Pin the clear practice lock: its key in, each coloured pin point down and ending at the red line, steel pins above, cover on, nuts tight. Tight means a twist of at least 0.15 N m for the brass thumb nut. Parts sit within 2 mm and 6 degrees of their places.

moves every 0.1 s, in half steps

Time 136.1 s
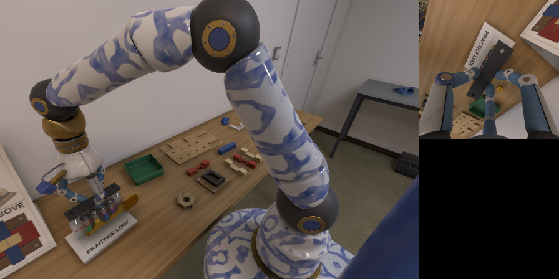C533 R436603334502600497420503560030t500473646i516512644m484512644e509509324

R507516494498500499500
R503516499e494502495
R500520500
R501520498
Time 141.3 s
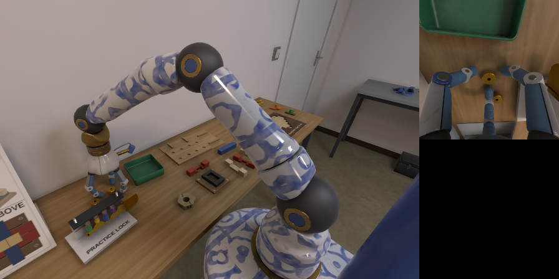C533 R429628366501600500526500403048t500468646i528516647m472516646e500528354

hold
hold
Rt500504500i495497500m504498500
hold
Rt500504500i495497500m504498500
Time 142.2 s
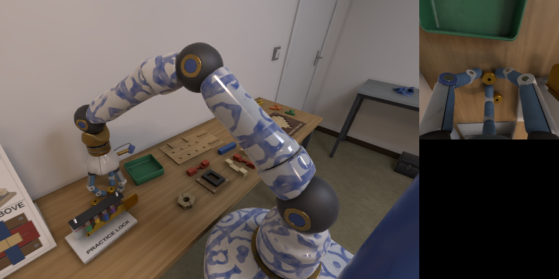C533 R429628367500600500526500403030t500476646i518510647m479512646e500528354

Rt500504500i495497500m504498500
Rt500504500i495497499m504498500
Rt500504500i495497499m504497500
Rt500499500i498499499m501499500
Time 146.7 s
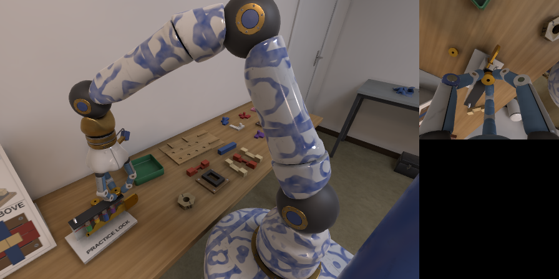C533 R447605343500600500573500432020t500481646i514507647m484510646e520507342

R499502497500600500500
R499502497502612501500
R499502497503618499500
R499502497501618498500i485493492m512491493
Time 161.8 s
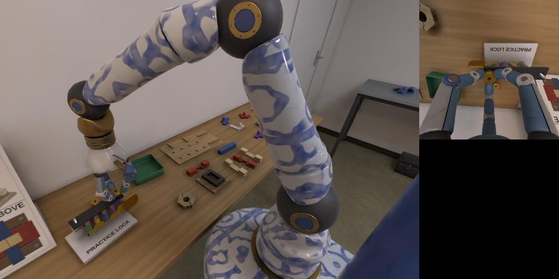C533 R446605343500600500404500471020t500482646i517509646m485508646e517505330

R500498500500618500500
R498498499500618500500
R498498499502618501500
R498498499502618501500
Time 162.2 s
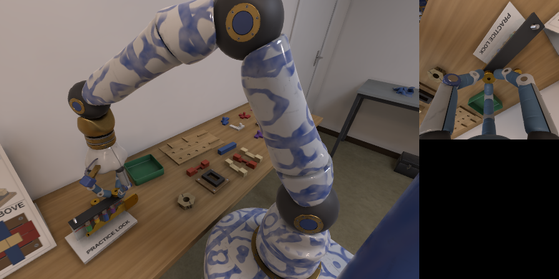C533 R446605343500600500418500557020t500482646i516509645m485508646e516505326

R498498499500618500500i487494494m514492493
R498498499500618500500
R500498500503616499500
R500498500503616499500
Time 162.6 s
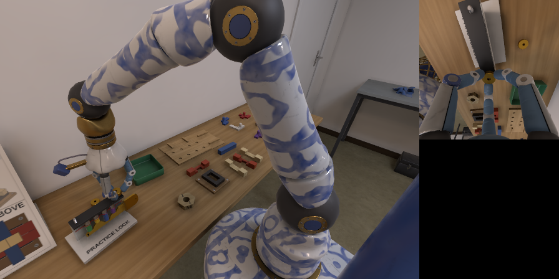C533 R446605343500600500494500600020t500482646i515510646m484508646e515505322

R497500501502618501500
R497498501502618501500
R499498502502618501500i489492494m516492492
R499500502502616501500
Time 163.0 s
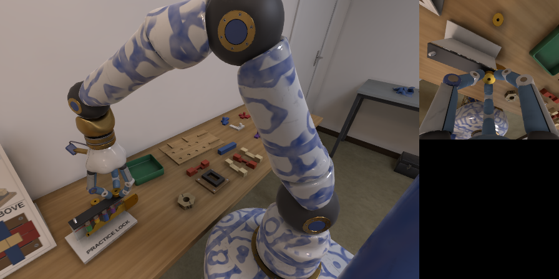C533 R446605343500600500574500567020t500482646i515510646m484508647e514505319

R499498502502612501500
R499498502500600500500
R499498502500560500500
R499498502501520498500
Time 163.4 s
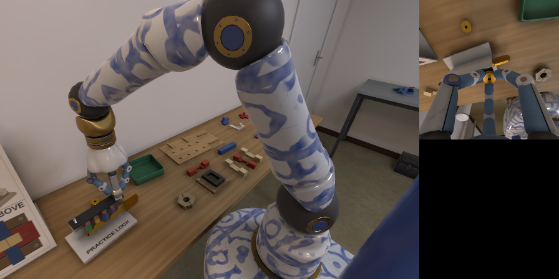C533 R446605343500600499600500505020t500483646i516510646m484509647e513506316

hold
hold
R499498502502496501500t500508496i490494495m512493494
R499498502502492501500t500503499i497498499m504497499
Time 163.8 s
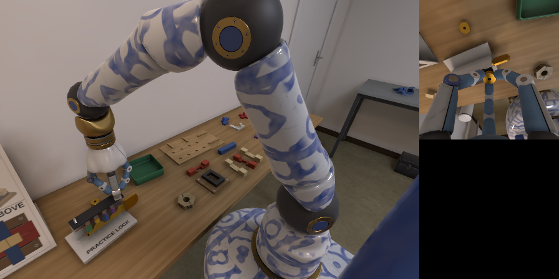C533 R446605343500600500600500504020t500483646i516510646m484509647e513506315

R499498502500480500500t500499500i501500500m499500500
R499500502500464500500t500498500i501500500m499501500
R502500501500438500500t500498500i502500500m499501500
R502498501498414499500t500497500i502501499m499501499
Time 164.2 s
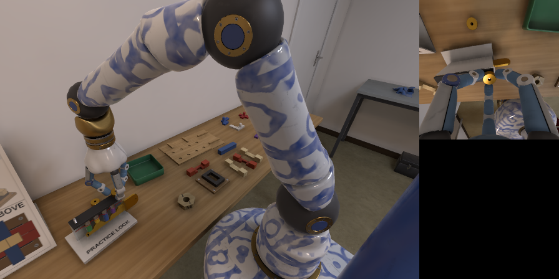C533 R446605343500600500595500531025t500481646i517511647m481510648e513505317

R500498500498396499500t500496500i504502500m496503499
R500500500497388501500t500496500
R500500500497384501500m498502500
R502498501497384501500
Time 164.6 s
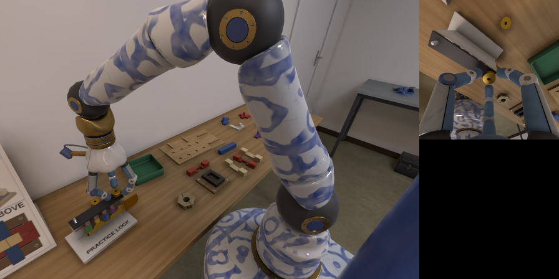C533 R446605343500600500541500591033t500476646i521512646m478512647e515505321

R500500500500382500500
R500500500500382500500t500499500
R500500500498384499500
R500500500497384501500e504500511
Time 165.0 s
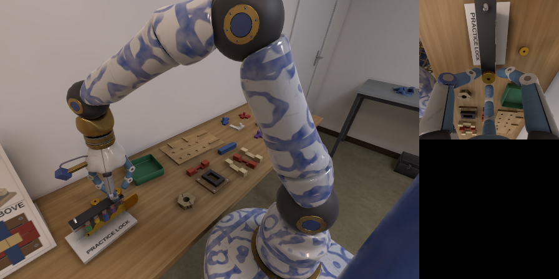C533 R446605343500600500454500589034t500475646i521513647m478513647e516505325

R500500500497382501500
R500498500498382499500
R500498500498382499500
R500500500499384502500
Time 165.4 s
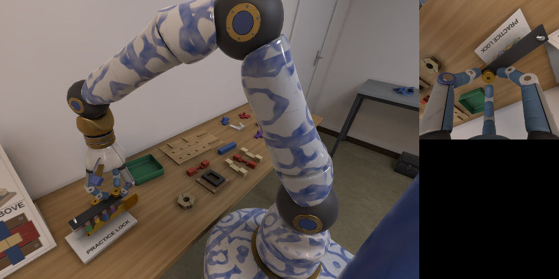C533 R446604343500600500402500519034t500475646i521513647m478513647e516505328

R502500501499384502500
R502500501498382499500
R500500500498382499500
R498500499500384500500
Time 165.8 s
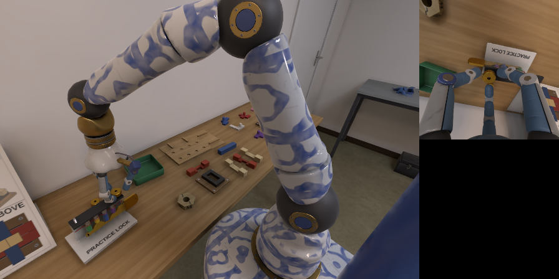C533 R446605343500600500424500435034t500475646i521513647m478513647e517505332

R500500500499384502500
R500500500497382501500
R500498500498382499500
R500498500500384500500
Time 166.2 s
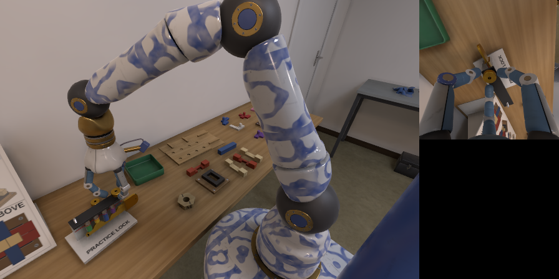C533 R446604343500600500503500400034t500475646i521513647m478513647e518506337

R502500501499382502500
R502502501499386502500
R500502500500408500500
R500500500500434500500
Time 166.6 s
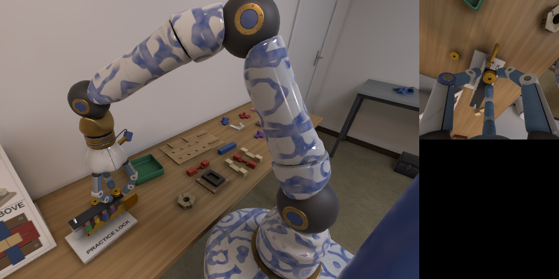C533 R446605343500600500575500434034t500475646i521513647m478513647e519507341

R500500500498464499500
hold
hold
hold
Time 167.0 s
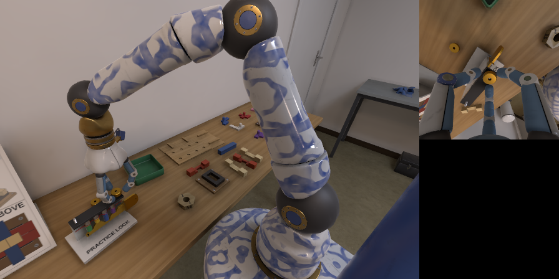C533 R446605343501600500585499447034t500475646i521513647m478513647e519508343

Rt500504500i496497500m504497500
hold
R500498500500504500500t500504500i496497500m505497500
R500498500500506500500t500504500i496497500m505497500
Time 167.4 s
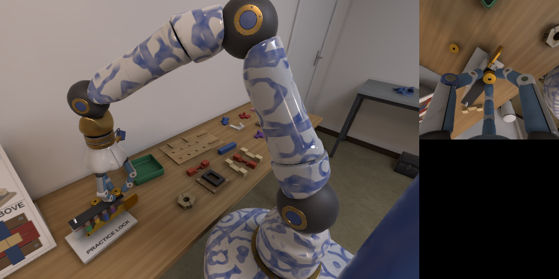C533 R446605343501600500584499445025t500479646i518510647m482510647e519507342

R500500500500510500500t500504501i499500500m505497500
R500500500502518501500t500504500m500500499
R500500500502538501500t500501499i495498498m504498498
R500500500500562500500t500505497i489494495m510494495
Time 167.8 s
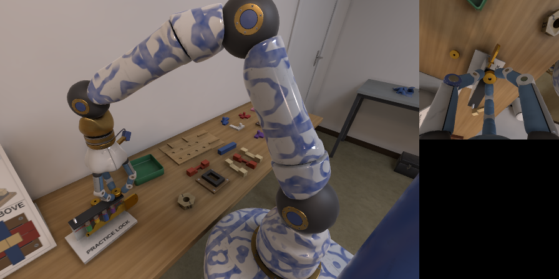C533 R446605343500600500574500432023t500482647i518510647m483510647e519507341

R501500498500588500500t500509495i484491492m516491492
R500500500500608500500t500511495i483491491m516490492
R500500500500616500500i483492491m514490492
R500500500503618499500i482493491
